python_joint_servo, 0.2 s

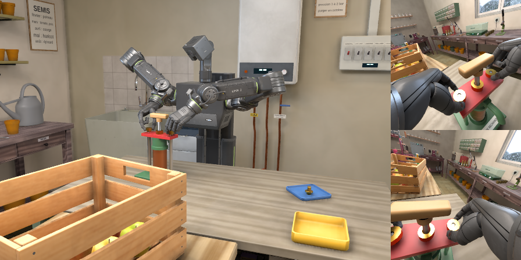R joints 132 16 -126 109 72 -62 146, 559 -18 1040, 32 37 -87, 77 -63 2, 10, tips 13 24 104, 13 57 105, 5 37 56, -8 33 51, -18 33 46. L joints 116 45 -115 97 113 -36 35, 572 92 1040, -14 -47 -87, -95 32 -1, 11, tips 11 -22 104, 13 -54 105, 6 -37 57, -8 -34 52, -17 -33 46. Torso joints 661. Base. Camera 1690 733 1302, -88 -42 -20, -43 90 1
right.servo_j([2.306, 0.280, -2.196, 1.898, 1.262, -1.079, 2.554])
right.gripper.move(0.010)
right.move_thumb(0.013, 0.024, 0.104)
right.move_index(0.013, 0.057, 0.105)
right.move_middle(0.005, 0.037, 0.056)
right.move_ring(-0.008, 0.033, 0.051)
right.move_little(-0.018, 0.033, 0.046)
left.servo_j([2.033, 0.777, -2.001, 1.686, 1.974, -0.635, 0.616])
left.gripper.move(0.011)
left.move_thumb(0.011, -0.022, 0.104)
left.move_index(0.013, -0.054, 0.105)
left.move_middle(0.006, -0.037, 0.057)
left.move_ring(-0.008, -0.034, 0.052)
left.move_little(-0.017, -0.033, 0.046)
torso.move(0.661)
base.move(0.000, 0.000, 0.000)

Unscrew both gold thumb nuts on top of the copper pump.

right.servo_j([2.264, 0.457, -2.193, 1.919, 1.196, -0.781, 2.155])
right.gripper.move(0.000)
right.move_thumb(0.014, 0.036, 0.100)
right.move_index(0.014, 0.045, 0.102)
right.move_ring(-0.009, 0.033, 0.050)
right.move_little(-0.017, 0.033, 0.045)
left.servo_j([2.211, 0.729, -2.183, 1.884, 1.402, -0.621, 1.550])
left.gripper.move(0.000)
left.move_thumb(0.014, -0.035, 0.101)
left.move_index(0.014, -0.045, 0.102)
left.move_middle(0.006, -0.037, 0.055)
left.move_ring(-0.008, -0.034, 0.050)
left.move_little(-0.017, -0.032, 0.045)
